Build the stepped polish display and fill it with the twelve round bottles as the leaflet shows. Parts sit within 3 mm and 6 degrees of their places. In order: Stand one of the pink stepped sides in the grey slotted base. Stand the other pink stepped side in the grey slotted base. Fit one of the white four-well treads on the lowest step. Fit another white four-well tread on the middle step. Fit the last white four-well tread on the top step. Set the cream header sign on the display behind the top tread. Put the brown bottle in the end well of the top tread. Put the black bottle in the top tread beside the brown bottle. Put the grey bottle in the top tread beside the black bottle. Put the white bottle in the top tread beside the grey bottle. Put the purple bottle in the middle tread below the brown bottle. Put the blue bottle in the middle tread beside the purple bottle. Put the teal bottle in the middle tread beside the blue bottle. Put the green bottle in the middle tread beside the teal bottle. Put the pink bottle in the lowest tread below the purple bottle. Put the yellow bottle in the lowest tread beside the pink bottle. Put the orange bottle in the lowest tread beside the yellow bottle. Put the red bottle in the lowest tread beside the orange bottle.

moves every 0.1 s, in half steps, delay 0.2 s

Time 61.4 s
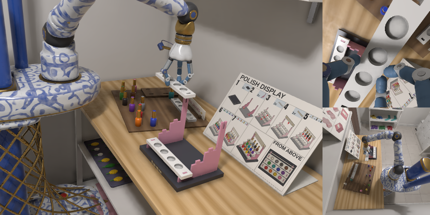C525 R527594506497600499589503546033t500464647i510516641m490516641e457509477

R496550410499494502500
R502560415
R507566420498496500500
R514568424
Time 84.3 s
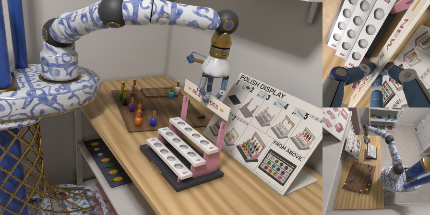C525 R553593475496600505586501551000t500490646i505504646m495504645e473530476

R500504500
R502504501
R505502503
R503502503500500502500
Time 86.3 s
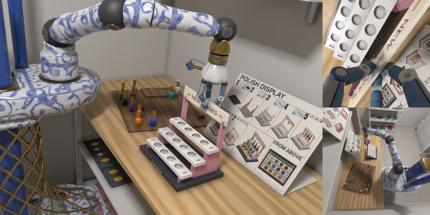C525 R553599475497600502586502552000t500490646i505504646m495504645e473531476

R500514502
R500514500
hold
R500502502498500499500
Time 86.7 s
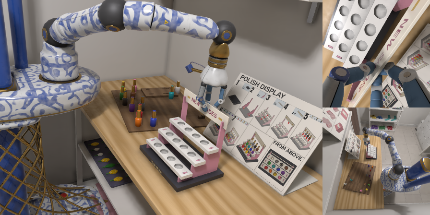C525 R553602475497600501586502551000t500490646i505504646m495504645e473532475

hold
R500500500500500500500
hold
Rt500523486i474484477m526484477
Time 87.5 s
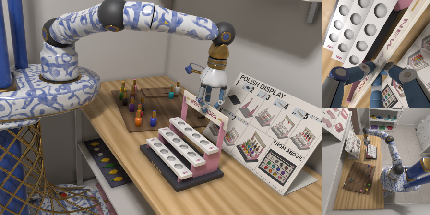C525 R553602475498600501586502551001t500489646i505504646m494504646e473532475

Rt500499499i501501499m499501499
Rt500495500i506503500m494503500
Rt500489500i510505501m490505501
Rt500491500i509504501
Rt500497500
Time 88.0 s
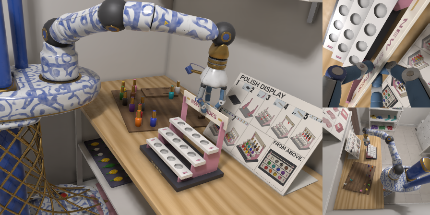C525 R553602475498600501586502551008t500486646i508506646m491506645e473532475

Ri503501500m497501500
hold
hold
R500478500
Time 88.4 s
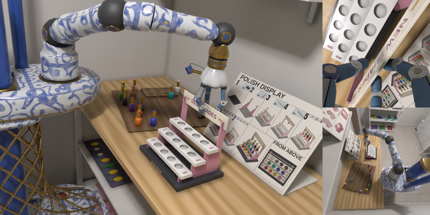C525 R553602475498600501586502551025t500479646i517510647m483510646e473532475

R500454500
R500444502
R499448504
R490460519500498500500
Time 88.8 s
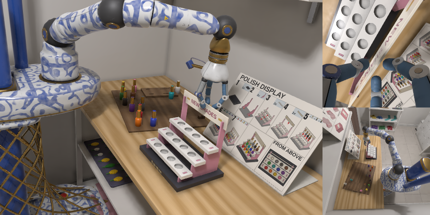C525 R553596475498600501586502551026t500479646i518510647m482510646e473531476

R479470540500496500500
R463484565
R452496582500496500500
R448504589e466454504
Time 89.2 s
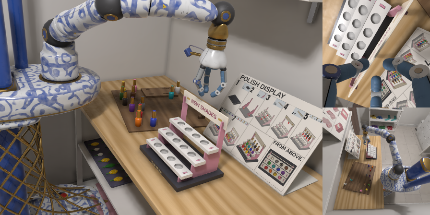C525 R549588484498600501585501552026t500479646i518510647m482510646e469523477

R446508592500496502500
R447514594500494502500
R447518594
R444522590502496500500
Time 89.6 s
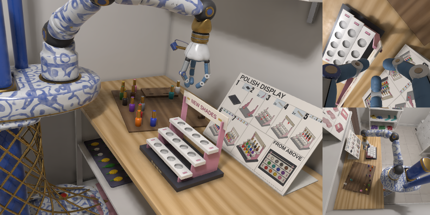C525 R539589501498600500584502555026t500479646i518510647m482510646e463515478

R444528588502494500500
R445530588502494501500
R448532589502494501500
R448532589
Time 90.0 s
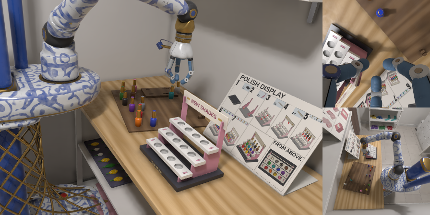C525 R527595521499600500581501558026t500479646i518510647m482510646e460509481

R447532587500496500500
R447532587500494500500
R447534587502494500500
R447534585502494500500
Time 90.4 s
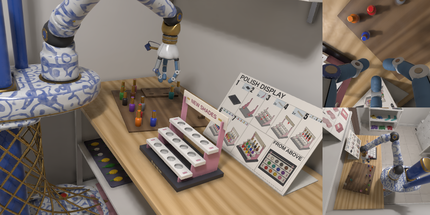C525 R515602543499600499579501562026t500479646i518510647m482510646e464506489

R447532585
R449530587500496502500
R449532587500494502500
R448532589
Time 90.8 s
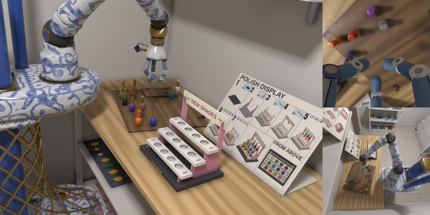C525 R505609559500600500577500564026t500479646i518510647m482510646e468505497

R447532587502496500500
R449532587502496500500
R451534586502496500500
R452538582
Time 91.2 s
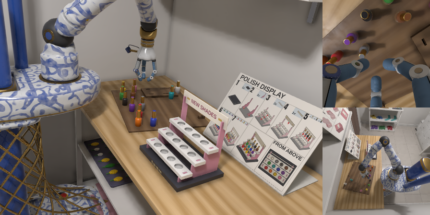C525 R494616579500600500575501567026t500479646i518510647m482510646e476507512

R457540575
R468542553
R482540529
R494524510
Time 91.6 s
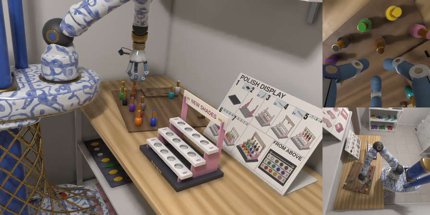C525 R484625596500600500574500568026t500479646i518510647m482510646e482512529

R499508502
hold
hold
hold
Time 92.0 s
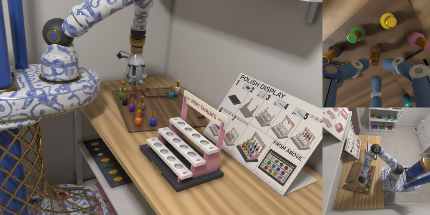C525 R483630598500600500574500568026t500479646i518510647m482510646e484516534

hold
R495508497e508512498
R491518496e514520497
R493522498e514524499
R498520499e514524499
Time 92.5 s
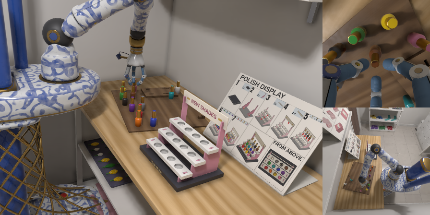C525 R482631598500600500574500568026t500479646i518510647m482510646e485516534

R500520500e514526499
R500518500e514524499
R500510500
R500502500
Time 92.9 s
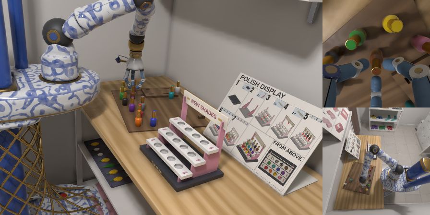C525 R482635598500600500574500568026t500479646i518510647m482510646e488522533

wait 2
Rt500502500i498499500m502499500
Rt500504500i496498500m504498500
Rt500504500i496498500
Rt500504500i496497500m504498500
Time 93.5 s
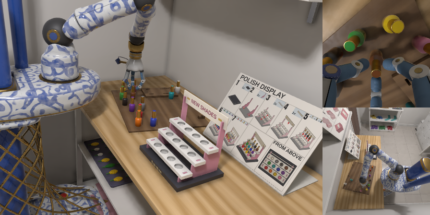C525 R481636598500600500574500568025t500479646i518510647m482510646e489523533

Rt500504500i496497500m504498500
Rt500504500m504498500
Rt500504498i493496496m506496497
Rt500513492i481490487m518489488
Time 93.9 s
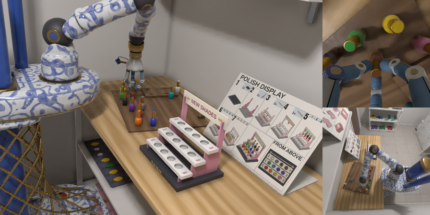C525 R482636598500600500574500568015t500485646i513507647m487508647e489523533

R500496498t500521487i473485479m527484479
R502478493t500519489i475486482m525486482
R508456484t500521487i474485479m527485479
R517442461t500522487i473485479m528485478
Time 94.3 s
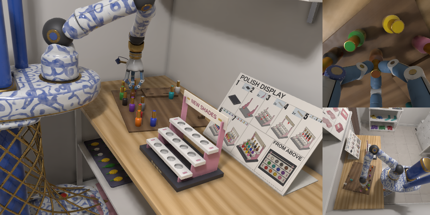C525 R481635597500600500574500568010t500487645i511506645m488506646e488522532

R524438438500502498500i472484478
R530442422500504498500t500522486i472484477m529484477
R533448418502504500500
R537454415502504500500
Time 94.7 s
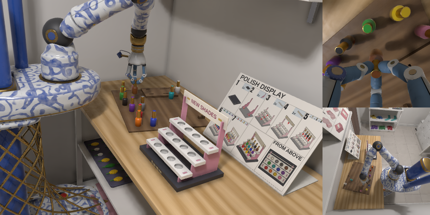C525 R486623587501600501574499567010t500487645i511506645m489507645e482513517

R538460410500504500500
R539470410500504498500
R541478407500504498500
R542482405500504498500
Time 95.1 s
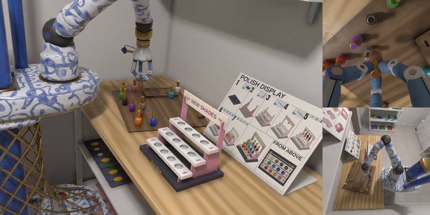C525 R493614571501600502576498565009t500487645i511506645m489507645e474508503

R542484405500504498500i471484477m529483476
R538486406501506498500
R538484404e456510439
R538482404500504498500e457514445
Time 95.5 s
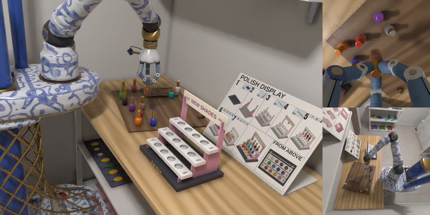C525 R501610550503600503578496563009t500487645i511506645m489507645e464507487

R538484404500506498500
R536484405500506498500
R538484404501504498500
R540484404501504498500
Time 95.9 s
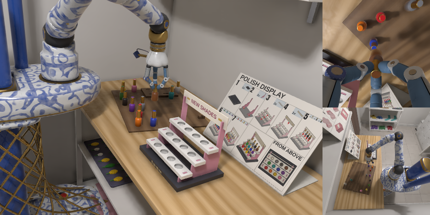C525 R510606529504600504580495559009t500487645i511506645m489507645e454510475

R540486405499506496500
R545488408499506496500
R550488409500504498500
R554490410500504498500
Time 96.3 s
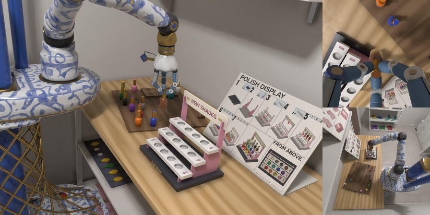C525 R518603508506600505582492556009t500487645i511506645m489507645e447513467

R556494412499504496500
R556496412499504496500
R558494411500504498500
R559494413500504498500
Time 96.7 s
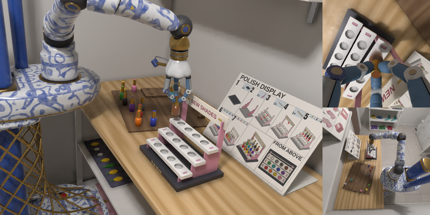C525 R529601488507600505584491554009t500487645i511506645m489507645e448519463

R559496415499504496500
R557502422
R554510435
R541522459
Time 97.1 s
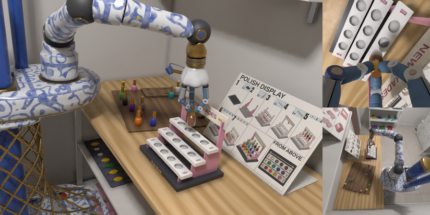C525 R542601466508599506585490551009t500487645i511506645m489507645e457530463

R528528481
R516518496
hold
R500500502
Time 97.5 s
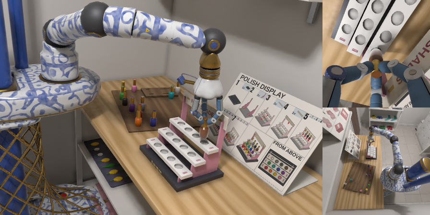C525 R550605458508599506585490551009t500487645i511506645m489507645e464536464

hold
hold
R502506501
R502514501i472483477m530484475
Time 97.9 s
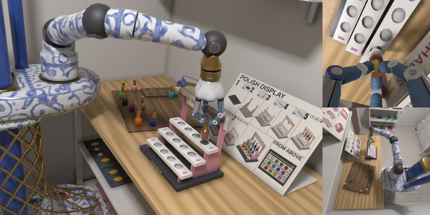C525 R550606458509599505585490551009t500487645i511506645m489507645e464536464

R502516501
R500512500
R500510500
R500510500
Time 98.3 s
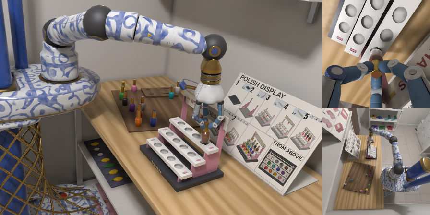C525 R550608458509599505585490551009t500487645i511506645m489507645e464538464

R500510502
R500508500
R500504500
R500502500
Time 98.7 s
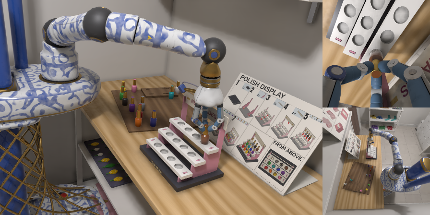C525 R550611458509599505585490551009t500487645i511505645m489507645e464539464

Rt500522486i470485476m529482475
hold
Rt500517490i476488484m523485483
Rt500506497i491496495m509495495
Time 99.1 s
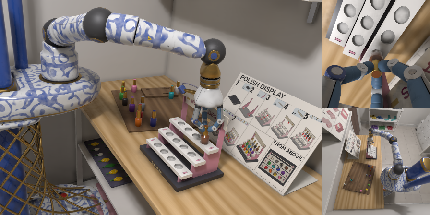C525 R550611458509599505585490551009t500487645i512505645m490507645e465539464

Rt500499500i501500500m500501500
Rt500499500i501500500m499501500
Rt500498500i501500500m499500500
Rt500498500i501501500m498500500
Rt500497499i502501499m498501499
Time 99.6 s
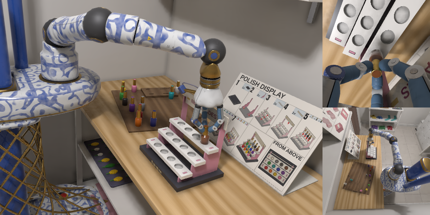C525 R550611458509599505585490551014t500485645i514506646m488509646e464539464

Ri502501499m498501499
Rt500499500i502502500m498501500
Rt500499501i502503501m497501501
Rt500498501
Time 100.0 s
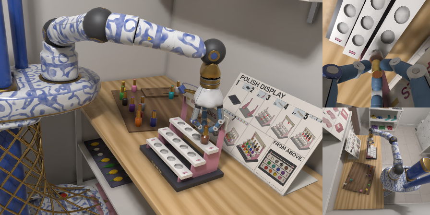C525 R550611458509599505585490551018t500482645i515507645m486509645e464539464

hold
Rt500499501m499500501
hold
hold
R498476499
